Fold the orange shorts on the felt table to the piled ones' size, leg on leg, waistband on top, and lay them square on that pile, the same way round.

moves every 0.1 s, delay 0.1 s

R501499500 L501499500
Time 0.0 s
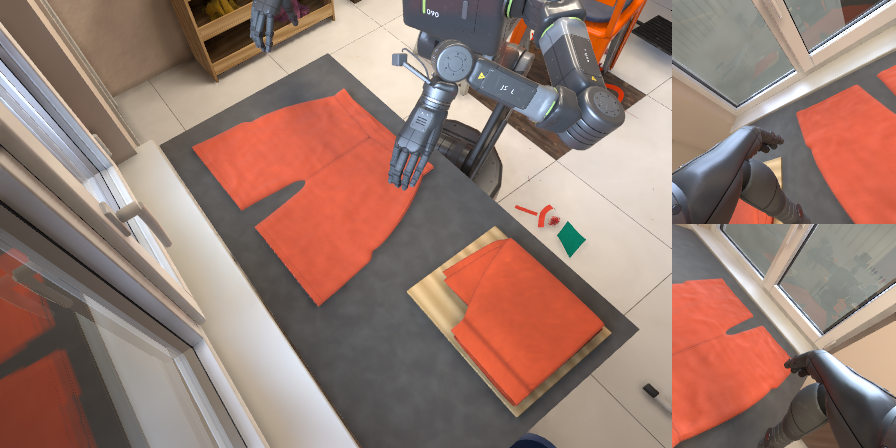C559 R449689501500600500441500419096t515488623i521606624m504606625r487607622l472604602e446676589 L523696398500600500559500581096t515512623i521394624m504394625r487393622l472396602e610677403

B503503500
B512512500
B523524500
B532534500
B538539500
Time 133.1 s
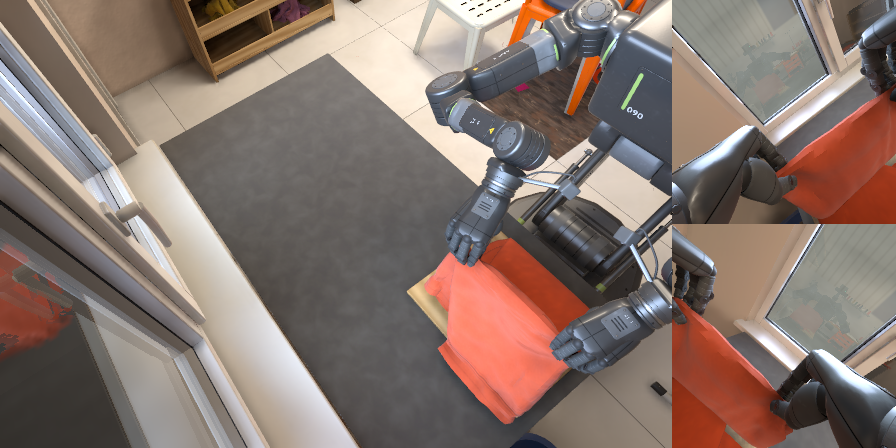C559 R548698339490597476437476427003t518532625i517551625m504549625r487547621l472549609e550692438 L578698299475597497586524545003t517467625i517447626m504449625r488453622l472451609e677701302

R501498497 L502498495 B497495500
R501499495 L502499493 B497494500
R501498494 L503498493 B496493500
R502498492e501496494 L503499491 B496492500
R502498491 L503498490 B495491500
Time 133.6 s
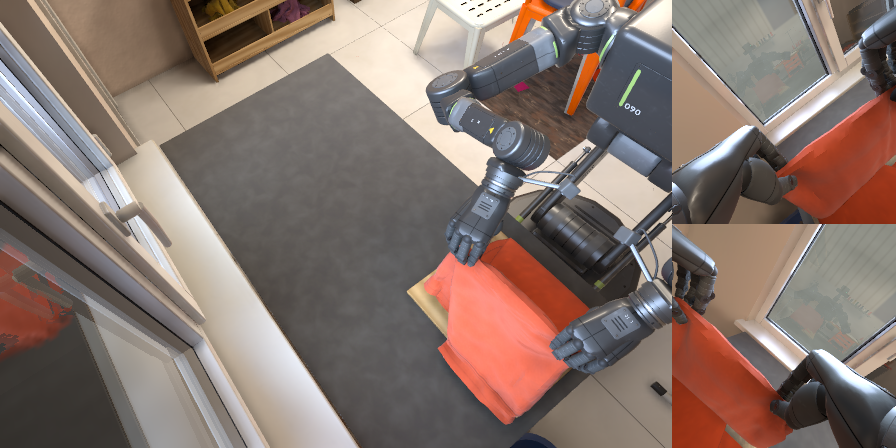C559 R548698339491597477437476426003t518532625i517551625m504549625r487547621l472549609e551691439 L579698299475597497586524545003t517467625i517447626m504449625r488453622l472451609e677701305

R502498490 L503498489 B495490500
R502499489 L503498487 B494489500
R502498488 L504498486 B493488500
R503498487 L504498485 B493487500
R503498487 L504498485 B493486500
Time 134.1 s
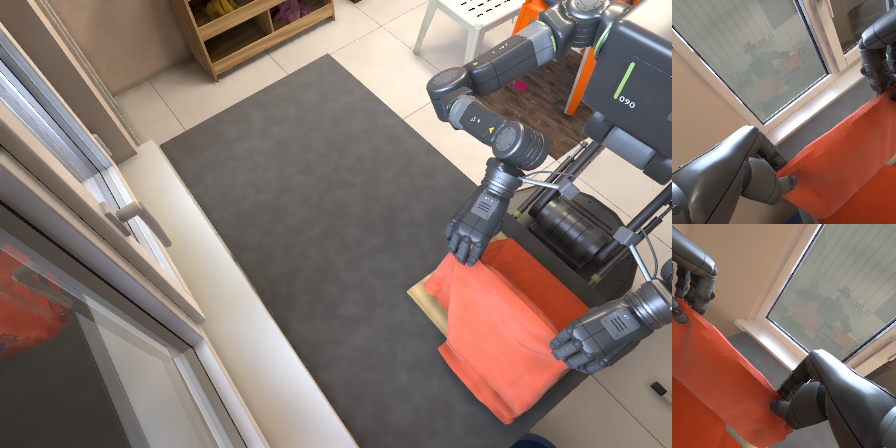C559 R548698339491597477437476426003t518532625i517551625m504549625r487547621l472549609e551690440 L579698299475597497586524545003t517467625i517447626m504449625r488453622l472451609e678700311

R503498486 L504498484 B493486500
R502498485 L504498484 B492486500
R503498484 L504498483 B492486500
R503498483 L505498482 B492485500
R503498484 L504498482 B492485500
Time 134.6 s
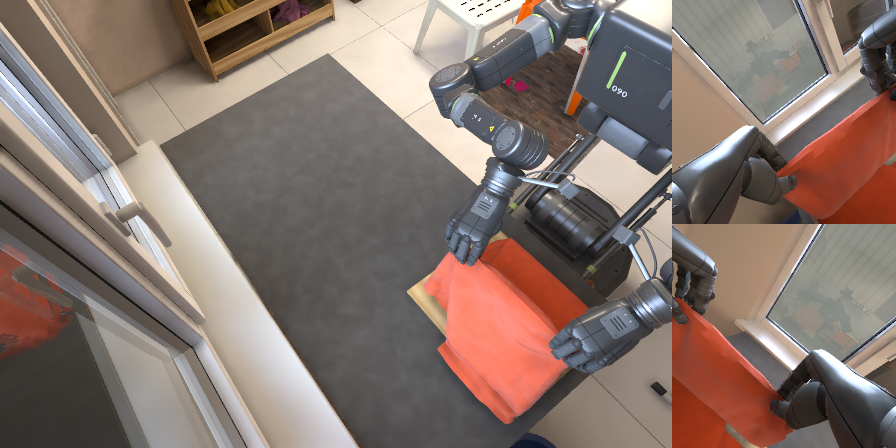C559 R548698340491597477437476426003t518532625i517551625m504549625r487547621l472549609e553688441 L578698299475597497586524545003t517467625i517447626m504449625r488453622l472451609e678699318

R502498483 L504498482 B491484500
R503498484 L504498483 B491485500
R504498483 L505498482 B491484500
R504498484 L505497482 B492485499
R502498484 L504498482 B492485500
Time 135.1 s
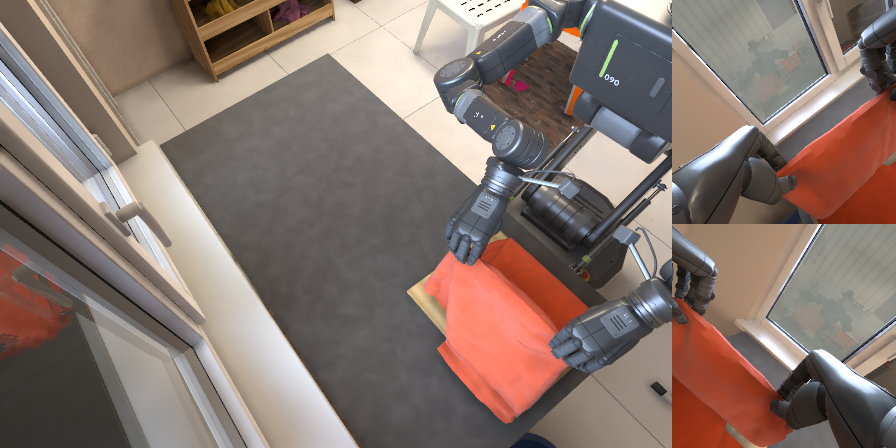C559 R548698340491597477437476426003t518532625i517551625m504549625r487547621l472549609e556686443 L579698299475597497586524545003t517467625i517447626m504449625r488453622l472451609e677697327

R502498484 L503498483 B492486500
R503498484 L504499483 B492485500
R503498486 L504497485 B493486500
R502498487 L504497485 B493487500
R502498487 L503498486 B493488500
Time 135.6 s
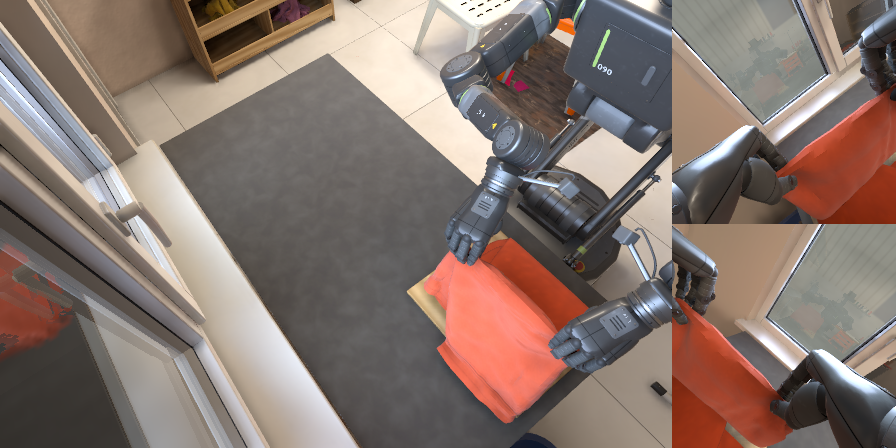C559 R548698340491597477437476426003t518532625i517551625m504549625r487547621l472549609e559684444 L578698299475597497586524545003t517467625i517447626m504449625r488453622l472451609e675696335

R502498487 L504499487 B494489500
R502498488 L504498488 B494489500
R501498490e507492492 L503498489 B495490500
R501498492 L502498490 B495491500
R501497493 L502497492 B496492500
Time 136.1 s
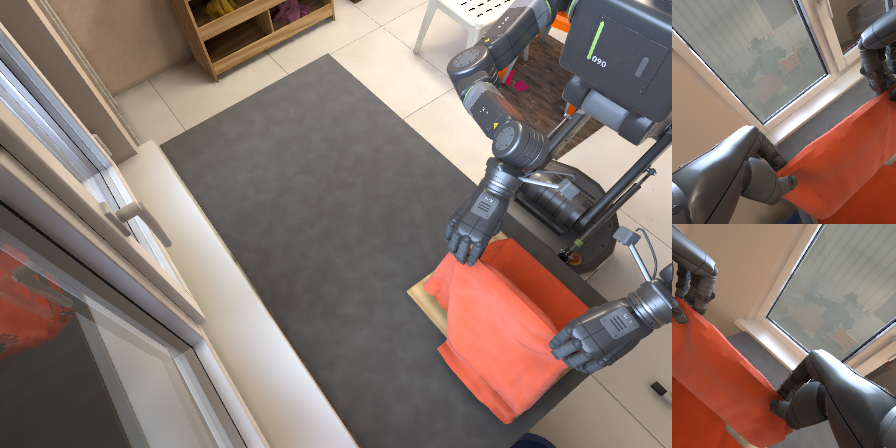C559 R548698340491597477437476426003t518532625i517551625m504549625r487547621l472549609e562680446 L578698299475597497586524545003t517467625i517447626m504449625r488453622l472451609e674694340

R501498493 L502498492 B496493500
R500498495 L502497494 B497494500
R500499497 L501498496 B497496500
R500498498 L501498497 B498497500
B499498500
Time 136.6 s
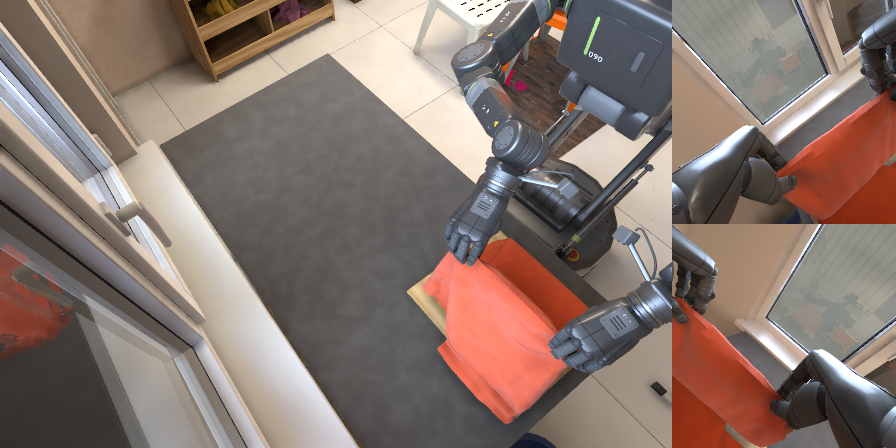C559 R548698340491597477437476426003t518532625i517551625m504549625r487547621l472549609e565679446 L578698299475597497586524545003t517467625i517447626m504449625r488453622l472451609e673693343

L501498499
hold
hold
hold
R500498502500500500500
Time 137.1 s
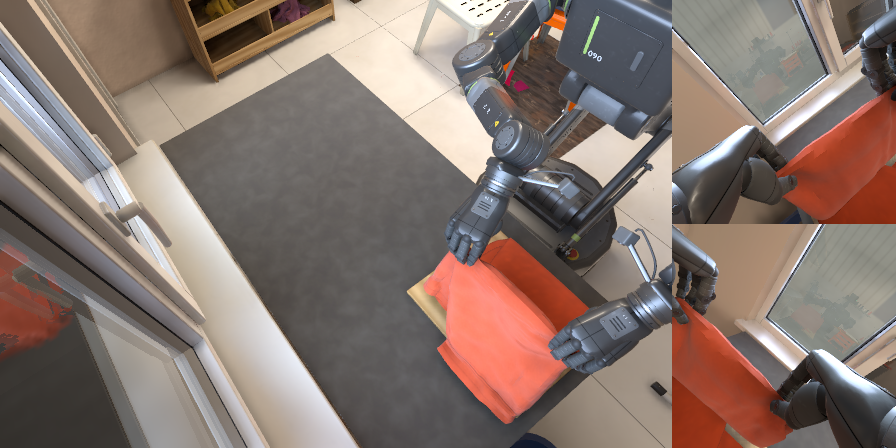C559 R548698340490597476437476426003t518532625i517551625m504549625r487547621l472549609e565679446 L578698299475597497586524545003t517467625i517447626m504449625r488453622l472451609e672693344

L500498502
R500498502
hold
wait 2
R502500503 L503500503
R504502504499500501500e497501503 L505502504499500501500
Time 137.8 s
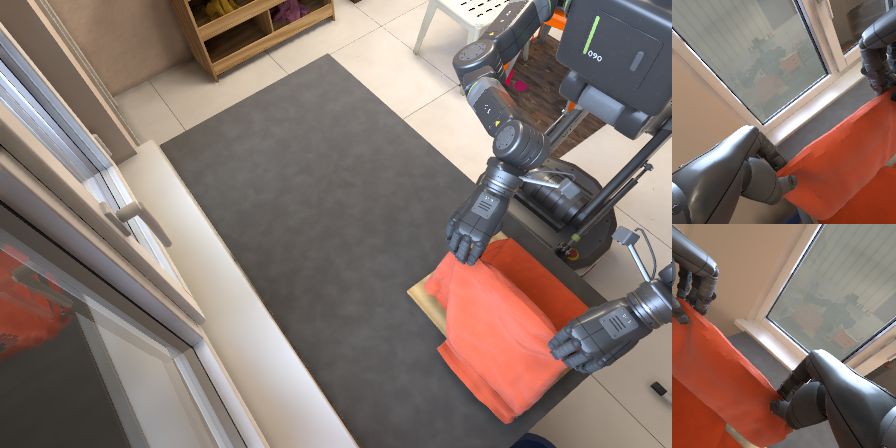C559 R548698340490597477437476426003t518532625i517551625m504549625r487547621l472549609e565679446 L578698299475597497586524545003t517467625i517447626m504449625r488453622l472451609e673694344

R507505506498500501500e493503506 L508505506499500502500
R509506507498500501500e492503509 L509507507499500502500
R511509509498499501500e491503509 L511508508499500502500
R512510509497499502500e490501509 L512509509498500503500
R513511509497499502500e490500509 L513511510498500503500
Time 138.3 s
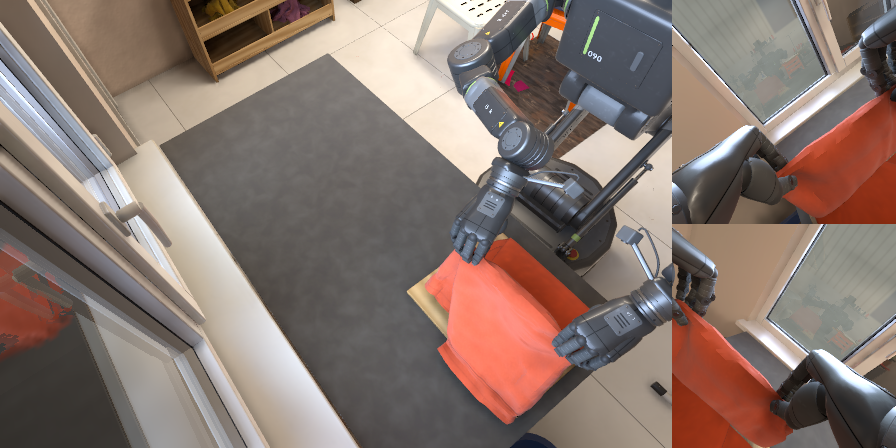C559 R552702342488596474438472427003t518532625i517551625m504549625r487547621l472549609e560680451 L582702301472596495585527545003t517467625i517447626m504449625r488453622l472451609e680698344

R513510509497500502500e492499508 L512511509498500503500
R512510510497500502500e493502507 L512510509498500503500
R512511510497500502500e495507507 L512510510498500503500
R512512510497500502500 L512511510498500504500
R512511510497500502500 L512511510498500504500
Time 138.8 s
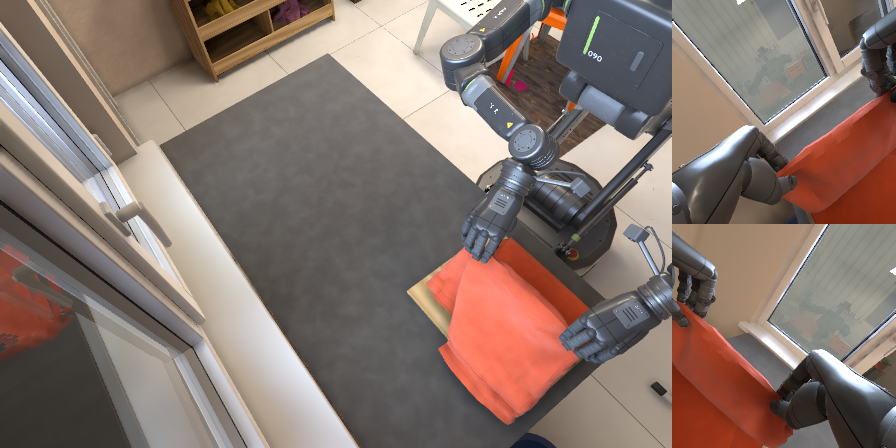C559 R558708345485594469439466428003t518532625i517551625m504549625r487547621l472549609e557682455 L588708305467594492584533544003t517467625i517447626m504449625r488453622l472451609e691703346

R512512510497500502500 L512512509498500504500
R511512510497500502500 L511512510498500503500
R510512510497500502500 L511512509498500503500
R510512510497500503500 L511512510498500504500
R511512510496500503500 L511512509498500504500
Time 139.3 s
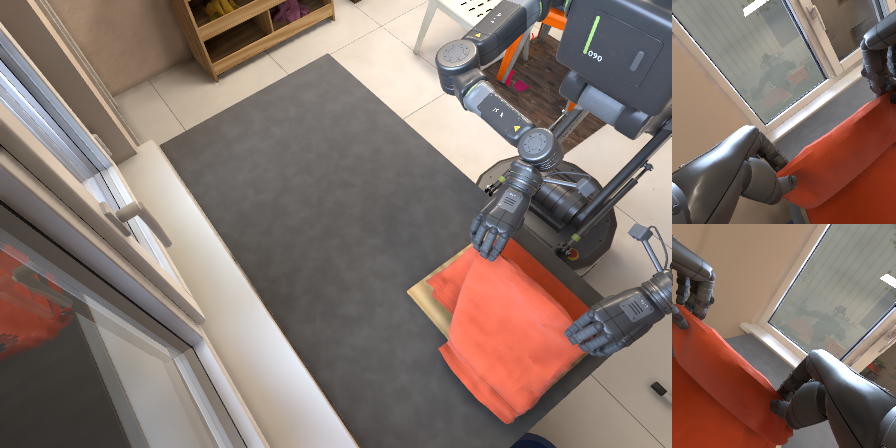C559 R564714349481592464441461430003t518532625i517551625m504549625r487547621l472549609e556688458 L593714309461591489581540543003t517467625i517447626m504449625r488453622l472451609e702707350

R511512510496500503500 L511512509498500504500
R510512510496500503500 L511512509498500504500
R510512509496500503500 L511513509497500504500
R510513509496500503500 L511513509497500504500
R511513510496500503500 L511513509498500504500
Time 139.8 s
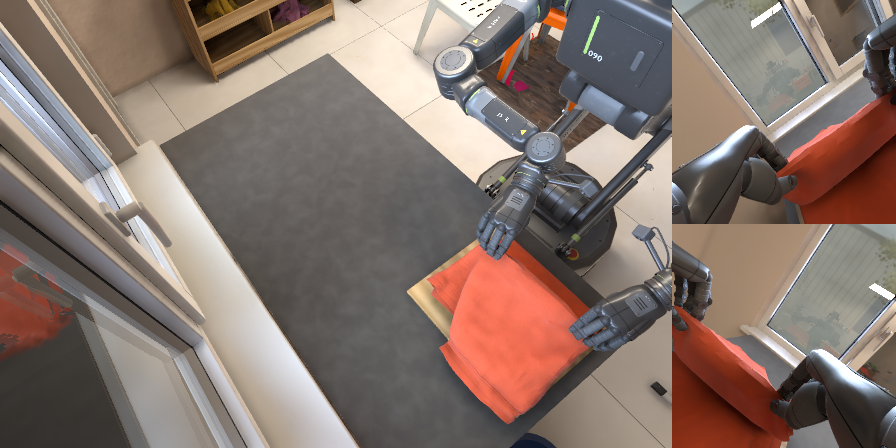C559 R569720353476588458443453433003t518532625i517551626m504549625r487547621l472549609e556695460 L598721313454588485578547541003t517467625i517447626m504449625r488453622l472451609e712710354

R510512510496500503500 L510512509498500504500
R511512510496500503500 L511512510498500504500
R510513510496500503500 L511512510497500505500
R511513511495500504500 L511512510497500506500
R511513511495500504500 L511513510497500506500
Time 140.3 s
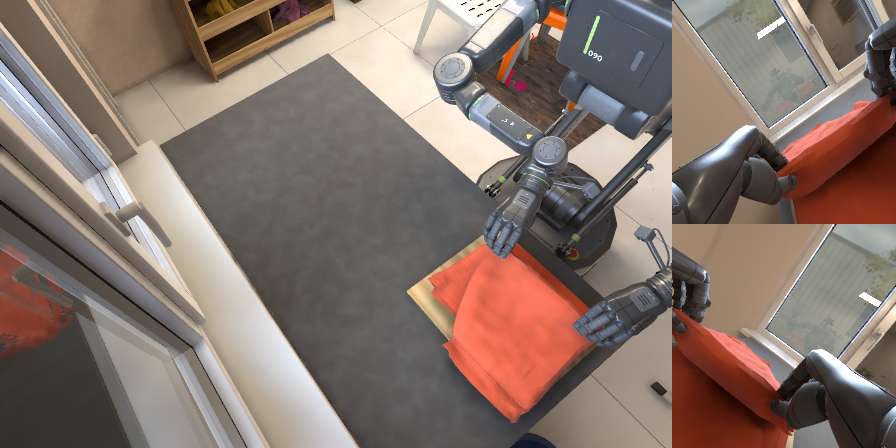C559 R574727357472584453446446436002t518532625i517551626m504549625r487547621l472549609e557702463 L603728316448584482574555539003t517467625i517447626m504449625r488453622l472451609e720713360

R511512511495500504500 L511512510497500506500
R509511509495500504500 L510511509497500505500
R509510509496500504500 L510510508497500504500
R507507507497500503500 L508507507497500503500
R506504506497500502500 L506505506498500503500
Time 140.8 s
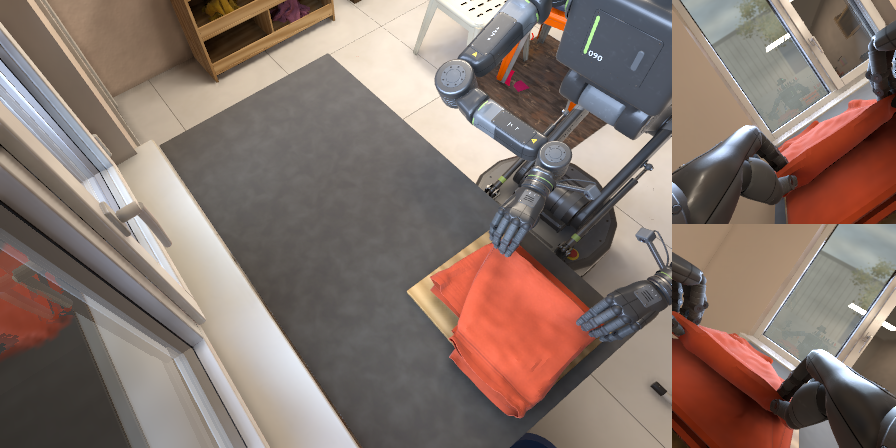C559 R578733361466578447450437440002t518533625i517551626m504549625r487547621l472549609e559708465 L608733320441578479569563536003t517467625i517447626m504449625r488453622l472451609e727717367

R503502504
hold
hold
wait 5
R502500503 L501500502
R503501504499500501500 L502501503499500502500
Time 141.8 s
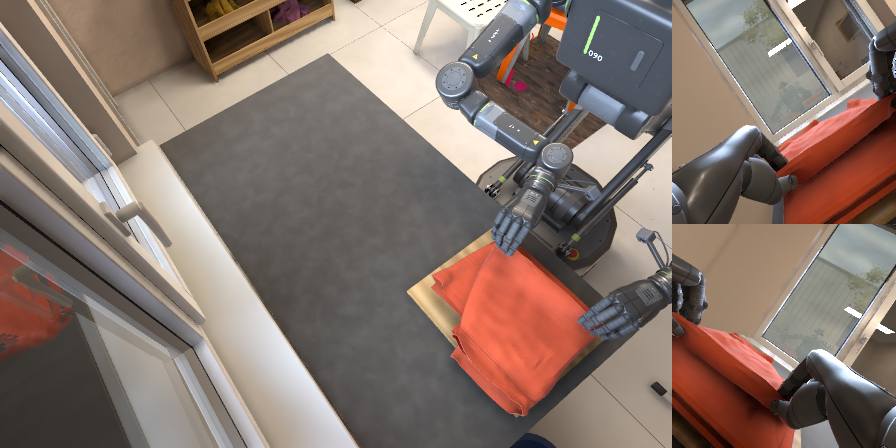C559 R579734361465576445451435442002t518533625i517551626m504549625r487547621l472549609e560709466 L609735321439576478568564536003t517467625i517447626m504449625r488453622l472451609e727717368

R504503505498500501500 L503502503
R504502504498500502500 L503502503499500502500
R503502504498500501500 L503502503499500502500
R503502504498500501500 L503502503499499502500
L502500502499499502500
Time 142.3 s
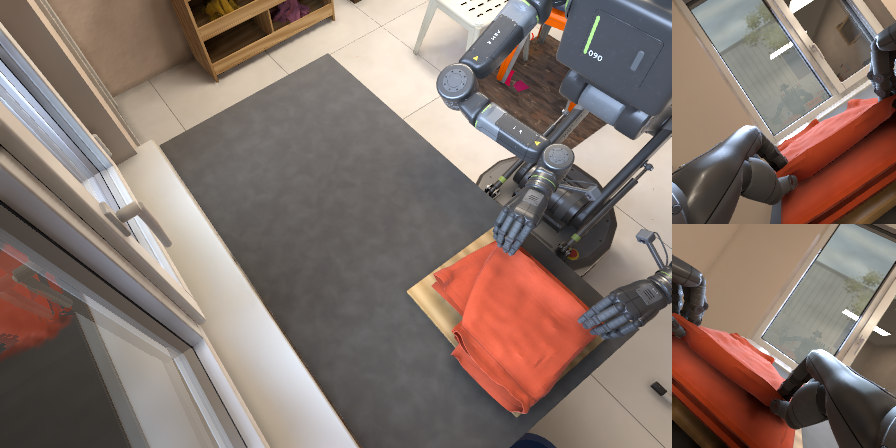C559 R581736363464574443452433443002t518533625i517551626m504550625r487547621l472549609e561711467 L610736322437574477566567535003t517467625i517447626m504449625r488453622l472451609e729719370

R502500503499500501500
hold
hold
hold
Rt500524491i503485494m500496497r500502501l500502500 Lt500477492i502516494m500504498r500500499l499498500
Rt499511496i504497498m500506499r500509501l498509501 Lt499490496i503504498m500494500r499492500l498492501
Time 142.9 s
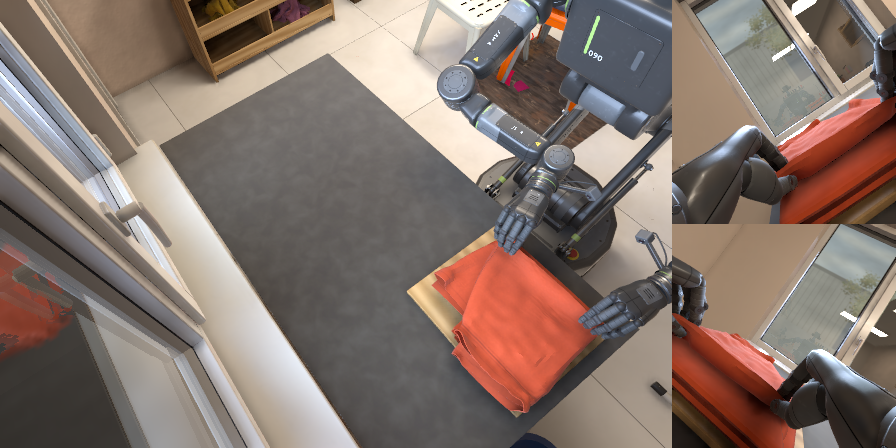C559 R581736363463573443453432444003t518533625i517551626m504550625r487547621l472549609e561712467 L610736322436573476565568535003t517467625i517447626m504449625r488453622l472451609e729719371

Rt497496499i502513500m500513500r500521502l499519501 Lt498505499i502488500m500484500r499482500l499481501
Rt497490499i499518500m500517500r499523501l500520500 Lt498510499i503483499r500480500l500480500
Rt497488500i499519499m500517500r500515499l502514499 Lt498512500i502482499m500485500r501484500l501488499
Ri500510499m500510500l501507499 Lt498509500i502489499m500492500l501493499
Rt500497500i500503499m500503500l501503500 Lt499503500i500497499m500496500r500497500l501496500
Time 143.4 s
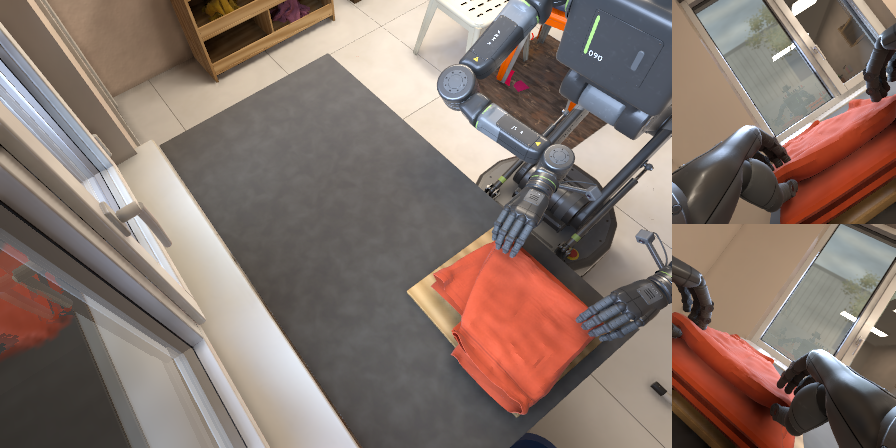C559 R581736363463573443453432444031t515524624i520570626m504570625r487571622l472571609e561712467 L610736322436573476565568535031t515476624i521429625m504431625r488431622l472431609e729719371

Li500502500
Rt500501500i500499500 Lt500499500
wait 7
L501499502
R501498502 L501499503500501499500
R503498504501500499500 L503498504
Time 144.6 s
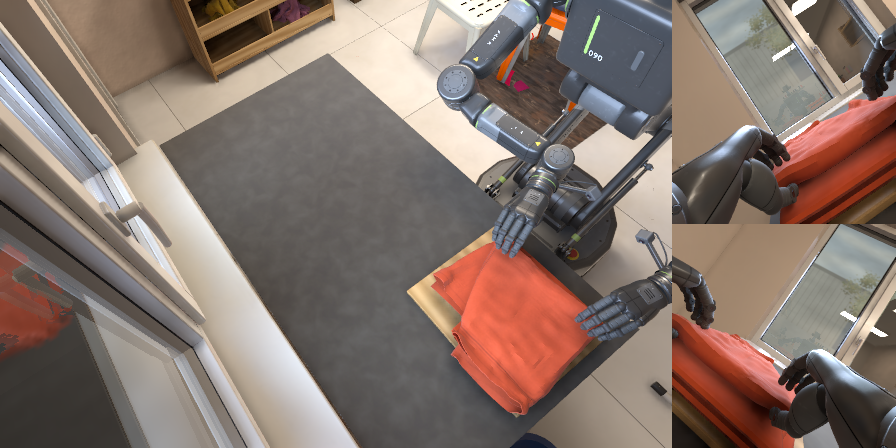C559 R581736363463573443453432444032t515523624i521571625m504570625r487571622l472573609e561712467 L611737322436573476565568535033t515477624i521430625m504429625r487429622l472427610e729719371

R504497505 L504497505500500498500
R505497506502500498500 L506497506501500498500
R506497506502500498500e500497498 L506498507501500498500
R507497507502500498500 L507497506501500497500
R508497507502500498500 L507497507501500497500
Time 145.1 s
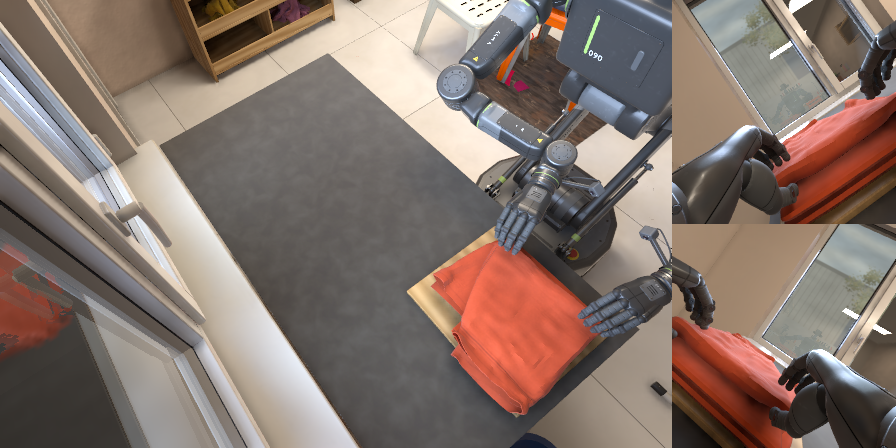C559 R584735365465576445451435442032t515523624i521571625m504570625r487571622l472573609e561711467 L613736324438575477567566535033t515477624i521430625m504429625r487429622l472427610e732717372

R507498507503500498500 L507498507502500497500
R507498506503500498500 L507498507502500497500
R507498506503500498500 L507498507502500496500
R507498506503500497500 L507497507502500496500
R507498506503500497500 L506498507502500496500
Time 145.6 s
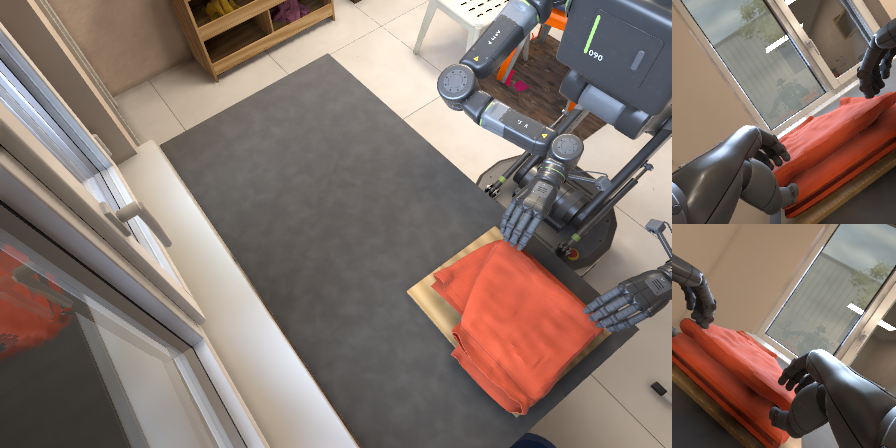C559 R587735368468579448449439439032t515523624i521571625m504570625r487571622l472573609e561712466 L617736327443579480571560537033t515477624i521430625m504429625r487429622l472427610e735715372

R506499506503500498500 L506499506502500497500
R505499505503500498500 L505498505501500497500
R504499504 L504499504501500498500
R503498503 L502498503
hold
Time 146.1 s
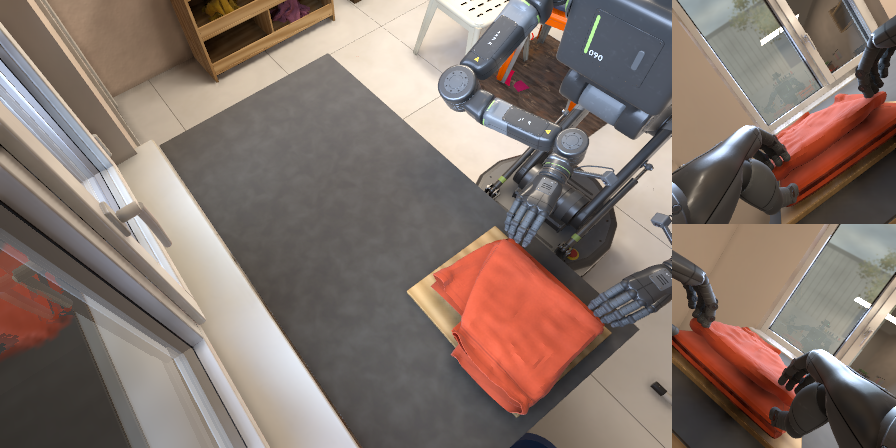C559 R590735370471582452446444437032t515523624i521571625m504570625r487571622l472573609e562712466 L619736329447583482573556539033t515477624i521430625m504429625r487429622l472427610e737713372

R500499502
hold
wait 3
R499499501 L499499502
hold
R499499501
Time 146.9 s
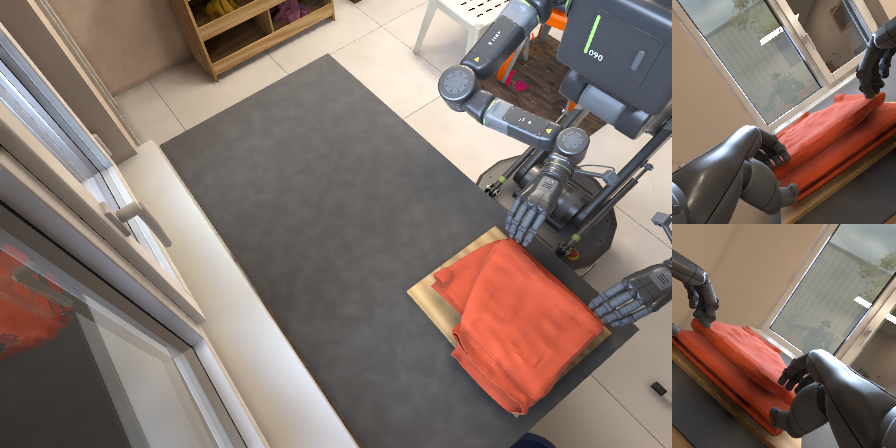C559 R590735370471582452446444437032t515523624i521571625m504570625r487571622l472573609e562712466 L619736329446582482573556539033t515477624i521430625m504429625r487429622l472427610e737713373

R499499501
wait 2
R498496504501500499500t500494500i500506500m500506500r500506500l500507500e496495500 L498496503500500499500t500506500i500493500m500494500r500493500l500493500
R495493507t500488500i500512500m500512500r500512500l500512500 L496492505500499498500t500512500i500488500m500488500r500488500l500488500
R491489511502500499500t500483500i500516500m500517500r500515500l500516499 L494487508500497497500t500517500i500483500m500484500r500483500l500484499
R489487513502499498500t500482500i500518500m500518500r500517500l500515498 L492484510501496496500t501518500i500482500m500482500r500483500l500485497
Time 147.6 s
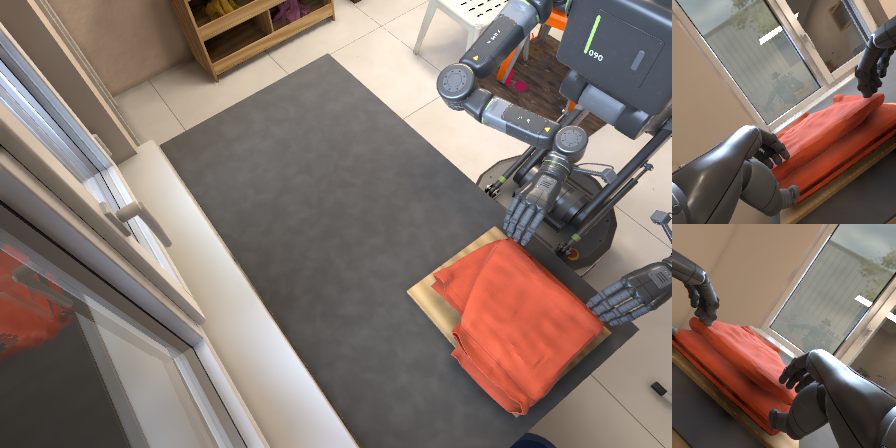C559 R589734372471583453446445436048t515516624i521579625m504579625r487579622l472582610e559711468 L618734330448583481574555539048t514485624i521421625m504421625r487421622l472418610e735715373

R486484515502500498500t500486500m500513500r500513500l500511497 L490481512501496496500t501513500r500487500l500489497
R485482516503500498500t500492500 L488479512501496495500
R484480515504500497500e485486510 L486478510501496494500t500503500
R483480512505500497500e485483508 L485477507502496493500
R483479510506501496500 L485478505503496493500
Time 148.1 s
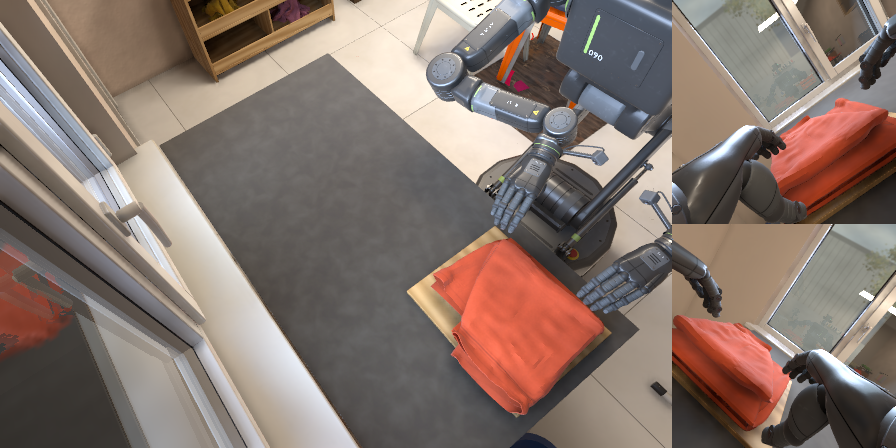C559 R582726379475587457444451433079t515499624i521594625m504594625r487594622l472595607e552705474 L613725335457588479575548545079t515501624i521406626m504406625r487405622l472405607e725719368

R482478508506502496500l500499501 L485477504503496493500
R482477507506502496500 L485477502503497493500
R481477505507502496500l501500500 L485476501503497493500
R481476503507502496500l500501500 L484477499503497493500
R481476502507502496500e492479499 L484477499503496493500
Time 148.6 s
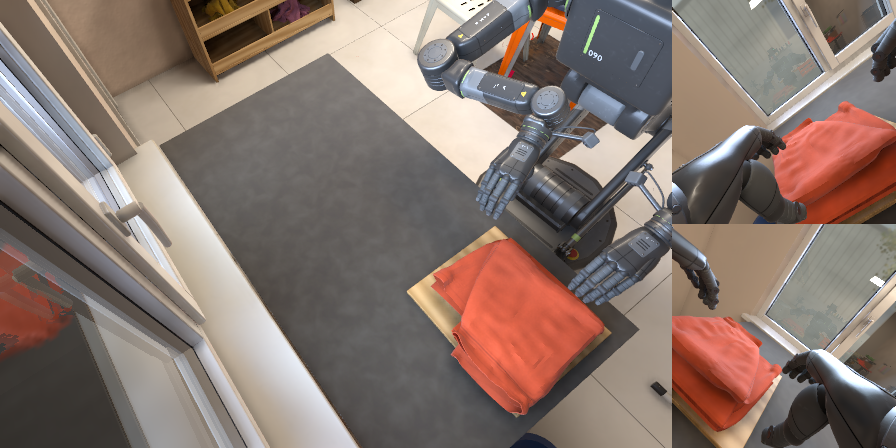C559 R573716382480592467439462430080t515499624i521594625m504594625r487594622l473595607e548698475 L606715336469593482577536552080t515501624i521406626m504406625r487405622l472405607e708716356

R482476502507501496500 L484477498503497493500
R482475501507501496500 L485476498503497493500
R483476500507501496500 L486476497504498493500
R483475499507501496500 L486476497505499493500
R483475498508501496500 L486476497505499494500
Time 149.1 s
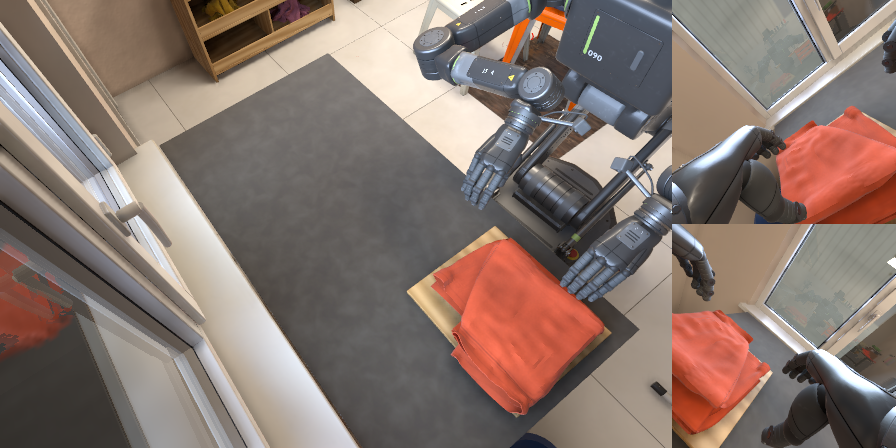C559 R565705383487597479435475428080t515499624i521594625m504594625r487594622l472594607e545688474 L599705334481597486578523558080t515501624i521406626m504406625r487405622l472405607e689710349

R484475498508500496500 L486476497505499494500
R485476499507500496500 L488477498504499494500
R487479500506500497500 L489479498504499495500
R490483500505500498500 L492484499503499496500
R493487499504500498500 L494488499502499497500
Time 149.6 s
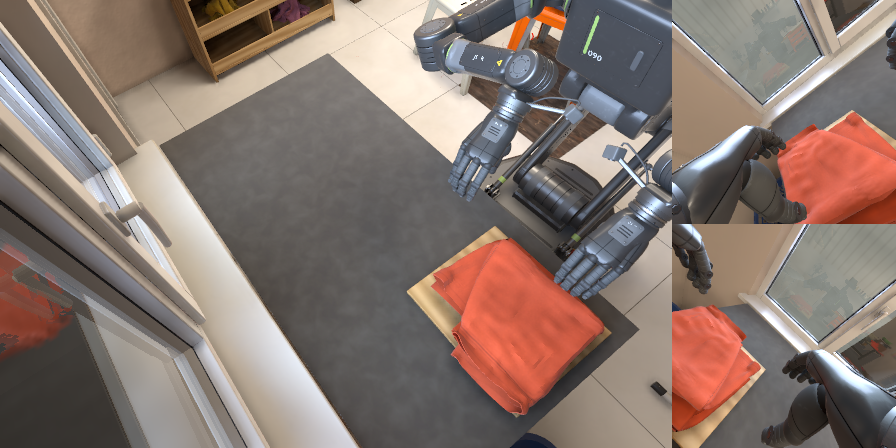C559 R558695382493599491434489426080t515499624i521594625m504594625r487594622l472594607e545680471 L594695333491599494579511560080t515501624i521406626m504406625r487405622l472405607e674701346

L497493500
R499497501
hold
R500498502
hold
hold
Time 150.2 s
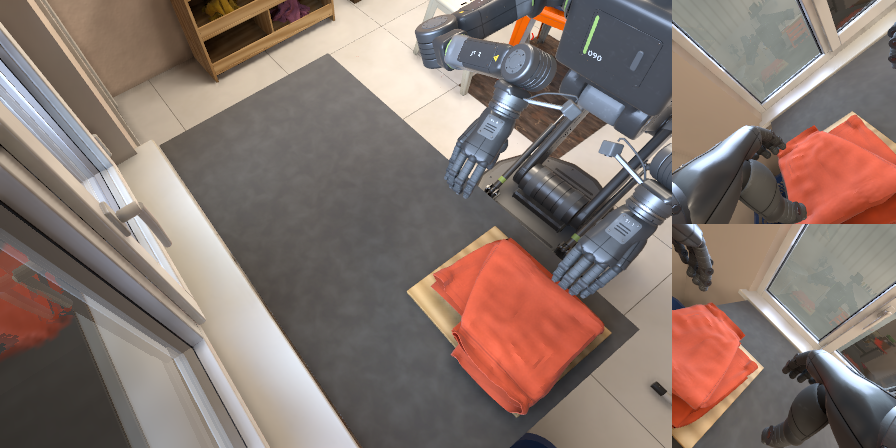C559 R556692382495600494434492426080t515499624i521594625m504594625r487594622l472594607e546678470 L592693333494600495579508561080t515501624i521406626m504406625r487405622l472405607e672700346

R502501501499500501500t500503500i500496500m500497500r500498500l500497501 L502501501t500496500i500502500m500503500r500502500l500509502
R505504500498500501500t500509500i500490500m500492500r500492500l500492502e500501501 L504504501499500502500t500490500i500508500m500509500r500507500l500515502
R508509499497500502500t500512500i500487500m500488500r500488500l500488502 L507508501498501503500t500487500i500512500m500512500r500511500l500517502
R510511499496500503500t500512500i500487500m500488500r500488500l500490500 L509510501498501504500t500487500i500511500m500512500r500511500l500507501
R512513499495500503500t500511500i500493500m500488500r500488500 L510513501497502505500t500488500i500511500m500512500r500511500l500504500
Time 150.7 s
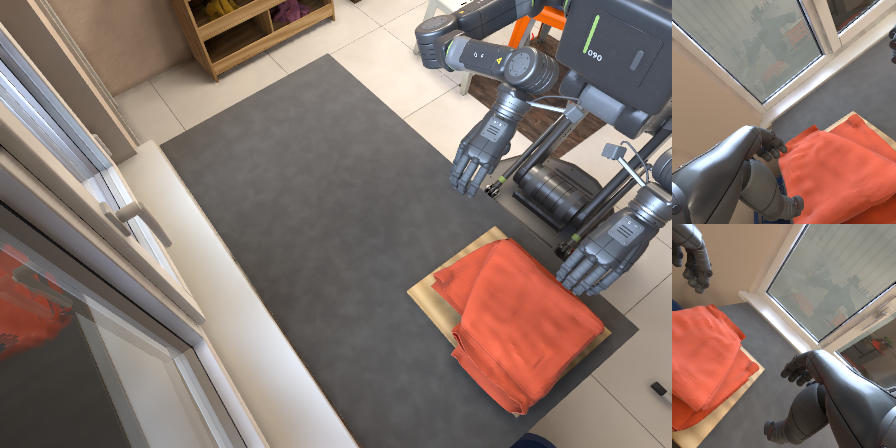C559 R559695381492599490434487426057t515510624i521581625m504583625r487583622l473581610e546680470 L595696332490599493579512560056t515489624i521417626m504417625r487415622l472421609e677703346

R514515498495499503500t500509500i500495500m500495500r500495500l500500499 L511514501497502506500t500498500i500501500m500501500l500499500
R514515498495499503500t500503500i500496500m500495500r500495500l500498500 L512515501497502506500t500491499i500505499m500502499r500507500l500502500
R515515498495500503500t500503500 L512514501497502505500t500499500i500504500m500503500r500503500
R515515497495500504500i500499500 L512515501497502505500t500497500i500503500m500502500r500503500
R515515497495500504500t501510498i500496499m500497499 L512515501497502505500t501490499i499507500m500505500
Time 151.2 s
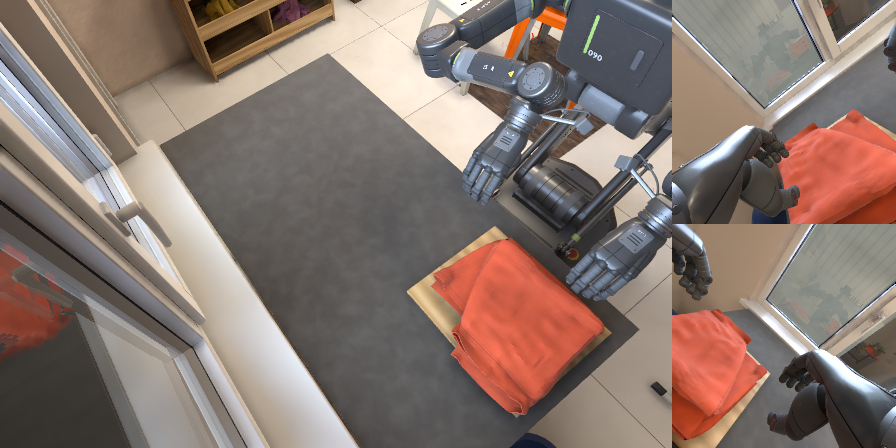C559 R565703379486597482435478427041t515518624i520575625m504575625r487576622l473578609e547686470 L600703332481597489579522556041t515481624i521425625m504424625r487424622l472423609e691709349

R515515497494499504500t500502500i500499500m500499500 L512515500497501506500t500499500i500501500m499500500
R514515497494499503500t500499500 L512514500496501506500t500492499i500505499m500503500
R514515497495499503500 L512515500496502506500t499506501i500498500m500500501
R515515497495500503500e505509495 L513515500497502505500
R516514496494500504500 L513515500497502506500t500506501m500499500
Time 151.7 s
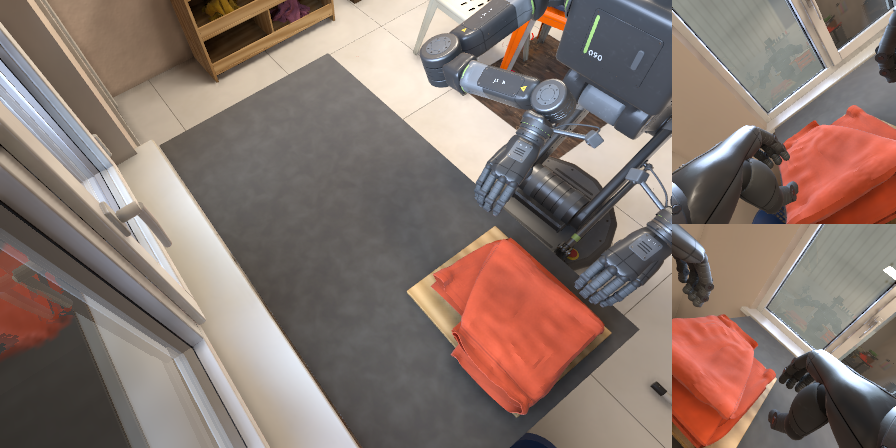C559 R572711376481595474438467429039t515520624i520574625m504574625r487575622l473578609e550692468 L605711331471594484578533553037t515478624i521427625m504426626r487425622l472423609e706714355

R515514496494499504500 L513514500497502506500
R515514496494499504500 L512514500497503507500
R514514496494499504500 L512514499497503507500
R515515495493499504500 L512516499496503507500
R514515495494499504500 L511516498496503506500
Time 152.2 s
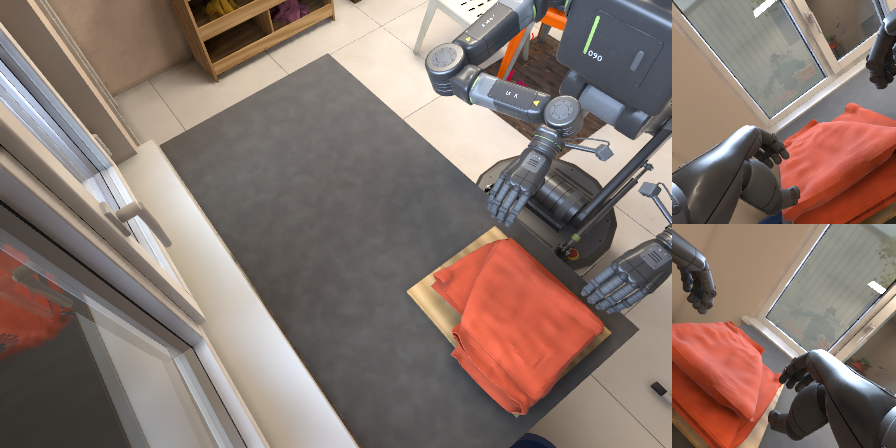C559 R579718373474590464441456432039t515519624i520574625m504574625r487575622l473577609e553698466 L611718330459589481576545547040t515481625i521426625m504425625r487425622l472423609e720718363

R512516495494499503500 L510516498497503506500
R511516495494499503500 L509517497497503506500
R510518494494499504500e509511497 L508518497497503507500
R510518494493499504500e509510496 L507518497497503507500
R507519493493499504500 L506518496497502507500
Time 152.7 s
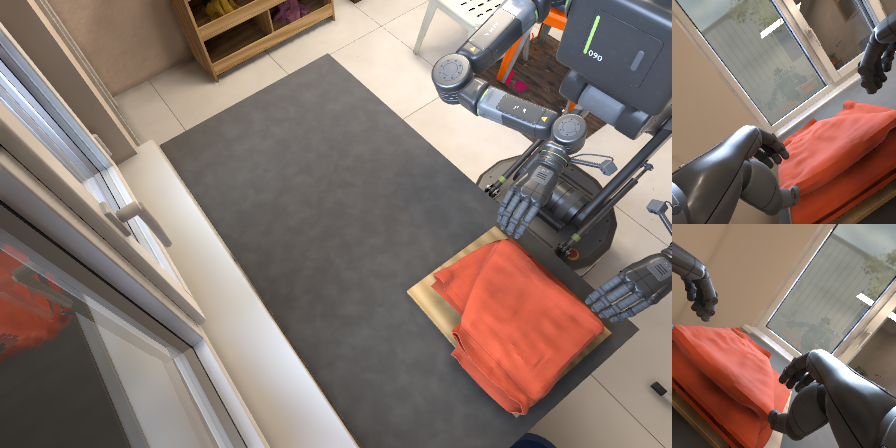C559 R584726369469584455446445436039t515519624i520574625m504574625r487575622l473577609e557704465 L615727328448583480573555541040t515481625i521426625m504425625r487425622l472423609e729720372

R506520494494499504500 L504519495497502506500
R502520493494499504500 L501518495497502506500
R499518492494499503500 L498517494497502506500
R494514492495500502500 L495512493
R492510492497500501500 L492508493499501502500
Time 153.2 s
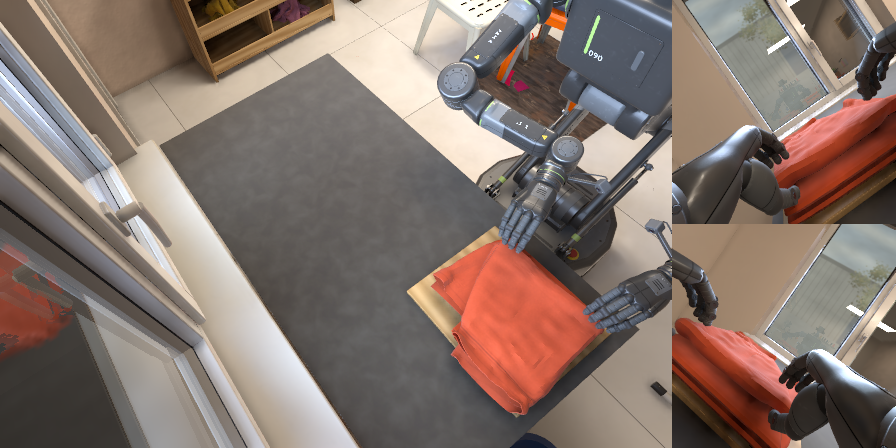C559 R585735365465577446450437441039t515519624i520574625m504574625r487575622l473577609e561710465 L615736325440577478568564536040t515481625i521426625m504425625r487425622l472423609e731720374

R491507494e500498499 L491504494
R493503495 L493502496
R495500498 L496500498
hold
hold
